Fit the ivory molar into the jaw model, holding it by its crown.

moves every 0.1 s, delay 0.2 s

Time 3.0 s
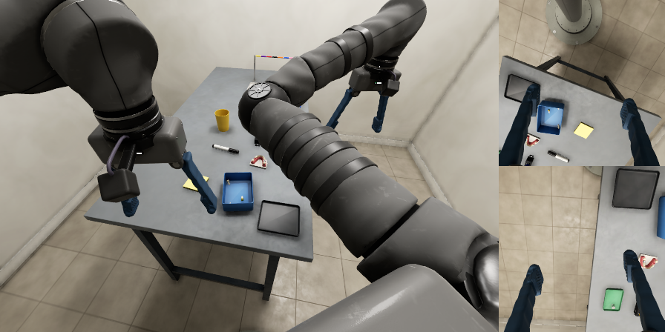C544 R575587376500600500400500496124e507549336 L466578302500600500400500496124e388516273

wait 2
R502500500500500499500
R505499499500500498500
R509498499500499497500
R513497498500499496500
R517497498500498494500e505511504
R521495497501498492500e507515504
R525493497501497490500e508518505
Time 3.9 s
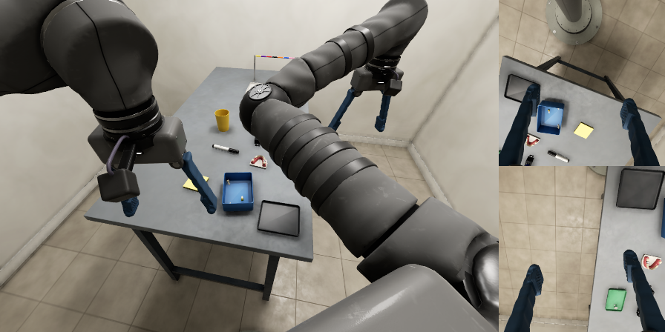C544 R578587375504600500400504495124e508551337 L466578302500600500400500496124e388516273

R528492496500497489500e509520505
R530490495500496487500e511522505
R533487494499495485500e512524505
R534484493499494483500e513527505
R535481493498493482500e515529505
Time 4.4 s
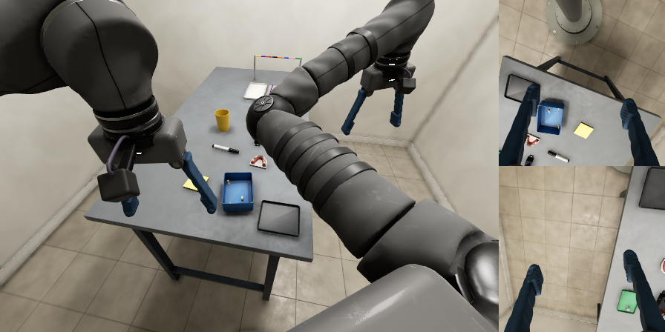C544 R588584374516599501402516491124e511557338 L466578302500600500400500496124e388516273

R535477493497493480500e517532504
R534474493495492478500e518534503
R532470494494491476500e520537502
R529466494493489474500e521539500
R524463495491488472500e523541498
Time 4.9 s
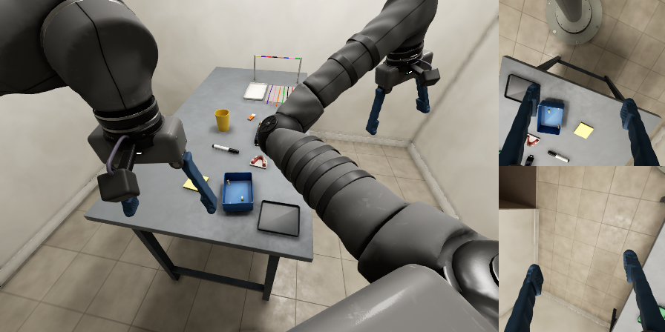C544 R602576371541591501411541481124e517568340 L466578302500600500400500496124e388516273

R518460497489487470500e525543496
R511458500487486469500e527545494
R503457503485485467500e529545492
R495456506482484466500e531546489
R484458510480484464500e534547486
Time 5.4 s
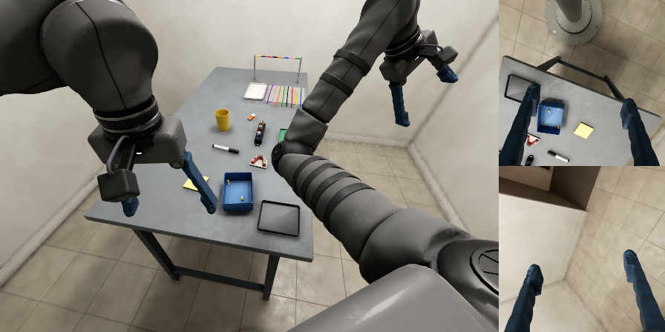C544 R612559369576565501441569458124e529588339 L466578302500600500400500496124e388516273

R473462514477483462500e536547483
R462467518476483461500e539547479
R452474521475484460500e542545476
R444481521478486458500e547542475
R439488519485489457500e555537473
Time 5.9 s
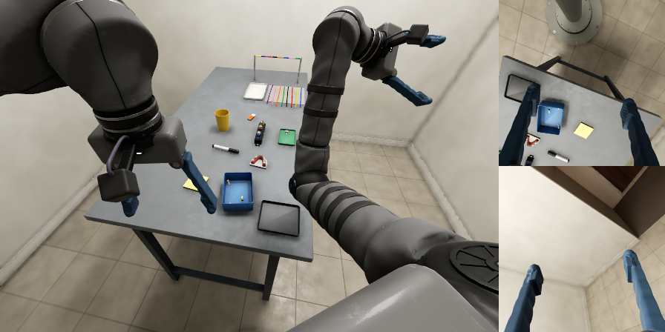C544 R603543374598520509493569428124e543607332 L466578302500600500400500496124e388516273

R437493515496490456500e565529474
R440493509507490457500e573516478
R446491503516489459500e577502483
R452489497519488461500e577489489
R456488492519488461500e575478492
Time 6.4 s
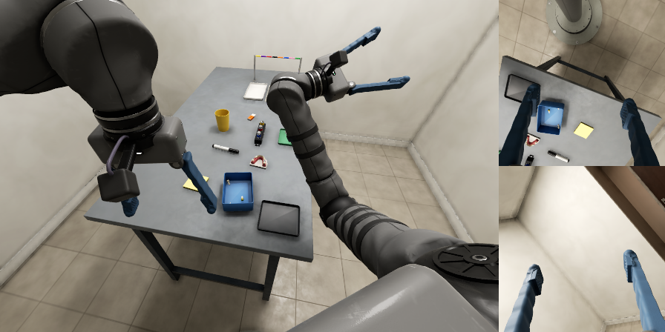C544 R580538380592468522536550422124e562617324 L466578302500600500400500496124e388516273

R458489489515489461500e573468494
R459494487510492460500e571461494
R462501486505495459500e568455492
R467511486502499459500e566451489
R473520486500501459500e563447485
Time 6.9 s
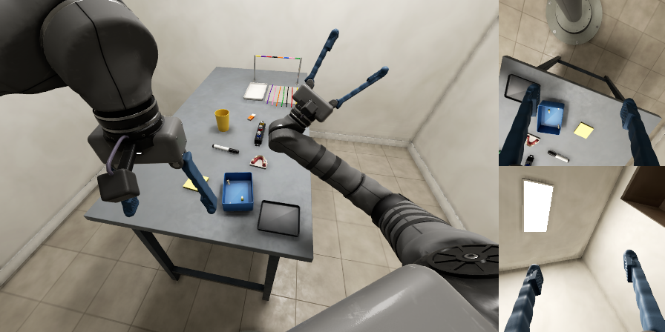C544 R561534378556420522572535440124e592609320 L466578302500600500400500496124e387516273

R479528485498504458500e559443481
R480534482499509454500e556439478
R470539473505519445500e549438476
R447544461521533437500e536446481
R424548454541544435500e520461491
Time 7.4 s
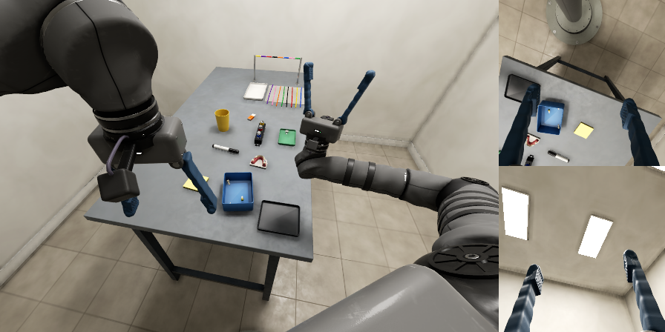C544 R549542371502403523578487439124e618588314 L466578302500600500400500496124e387516273

R410553454559548440500e504477503
R407557463573547449500e494487513
R411561476582543457500e487492519
R418563491589539463500e484493522
R428563508594535469500e482491524
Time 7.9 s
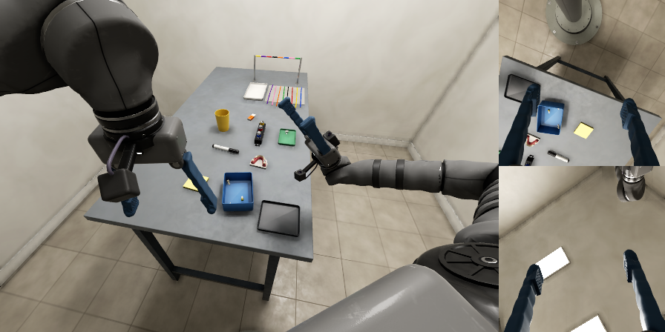C544 R517564353427432493507503400124e624573313 L466578302500600500400500496124e388516273

R439559525597531473500e481489524
R449552538599525477500e480486524
R458541547599519480500e480484523
R466529550598512483500e480483523
R471518546595504485500e479481522
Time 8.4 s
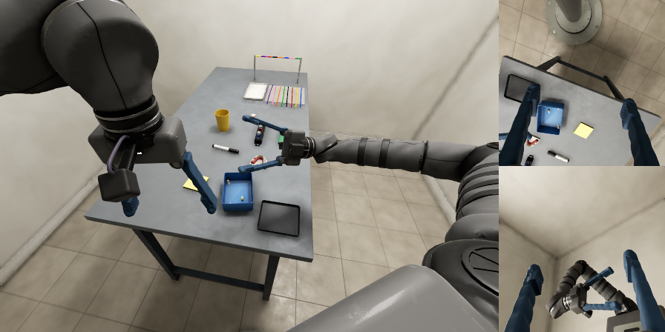C544 R490589359402491482494598481124e616569323 L466578302500600500400500496124e388516273

R474511536591494486500e478481521
R476509521585485487500e477480521
R480512506576476487500
R486517494565471486500
R493523487555467484500
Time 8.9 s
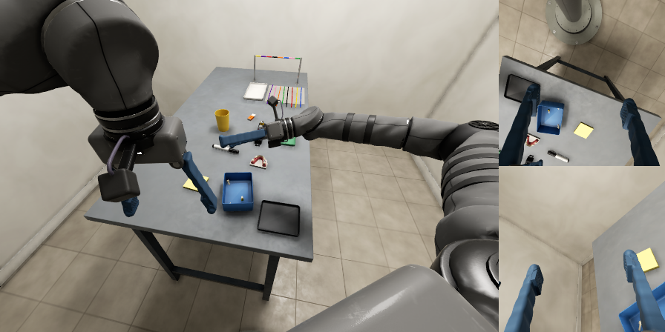C544 R480597373403524492507554584124e609564330 L466578302500600500400500496124e388516273

R500528483547465483500
R507531484541465482500
R513532487535466481500
R518531491531467480500
R522529496528469480500e481486510
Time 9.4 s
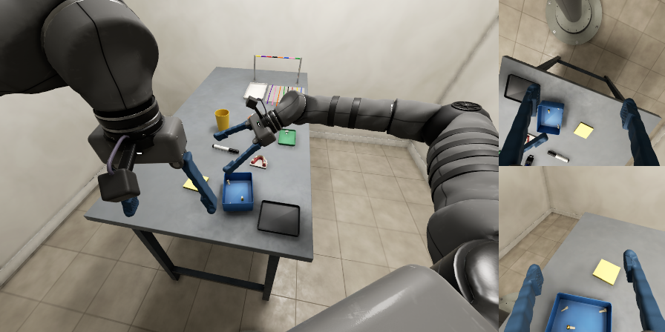C544 R478607368420557481461476589124e599557337 L466578302500600500400500496124e388516273

R525526501525471480500e482488509
R526522505523473481500e483489508
R526518509521474481500e484488507
R526514512519476482500e484488507
R525510514517479483500e485488506
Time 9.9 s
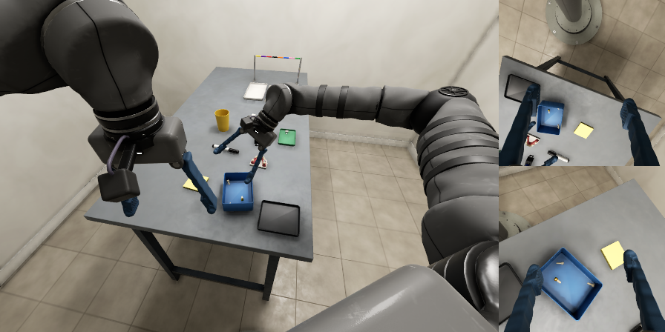C544 R487618367448583479422464551124e593552340 L466578302500600500400500496124e388516273

R524507515515481484500e486488505
R522505515513483485500e487489504
R520502515512485485500e488490504
R519500514511487487500e489491503
R517499514509489488500e491492503
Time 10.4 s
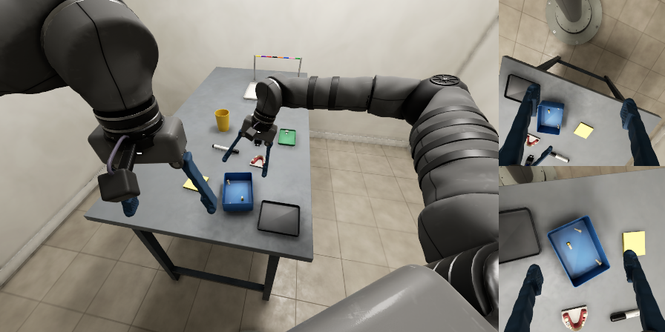C544 R497622373473596488405475518124e587547342 L466578302500600500400500496124e388516273

R515498512508490490500e492493502
R512498511506492491500e493494502
R510497509505494492500e494495502
R508498507504495494500
R505499505503496496500
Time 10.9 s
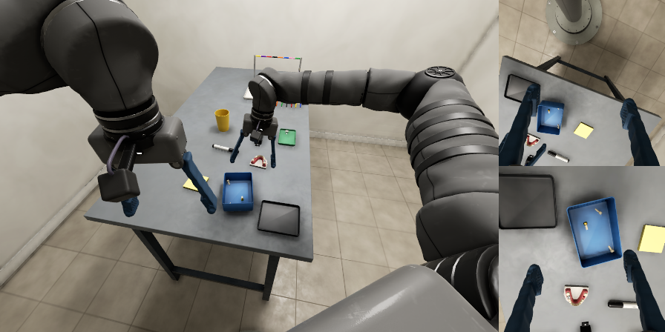C544 R503622377488599496401488502124e585545343 L466578302500600500400500496124e388516273

R503499503
hold
R501500501501500499500
hold
hold
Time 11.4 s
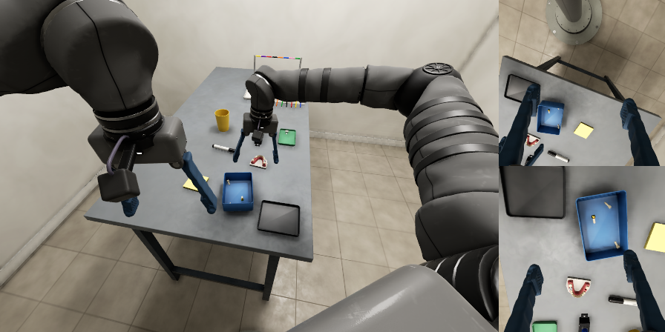C544 R505621379494600499400494497124e584544343 L466578302500600500400500496124e388516273

hold
R486511501500500500471 L503509507497494497493
R473523501500500500460 L506518514495488495485
R462533502500500500460 L508526521493483492500
R459536502500500500460 L509528523492481492478
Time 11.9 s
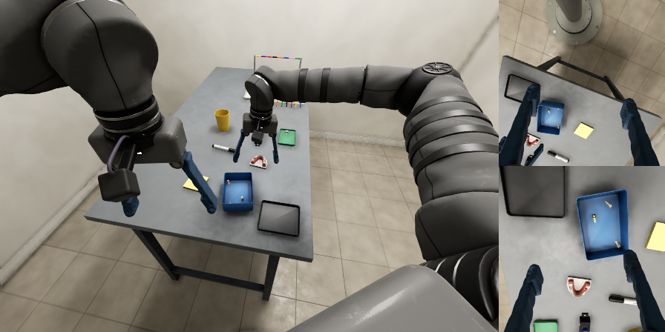C544 R503623380494600500400494497124e580545344 L467580303502600499400502493124e387518274

R461536502500500500460 L510529523492480491500
R465535502500500501460 L510529523492480491470
R475531502500500501473 L510529523493481491500
R485525501 L510528523493481491493
R493516500 L510528523493481492500
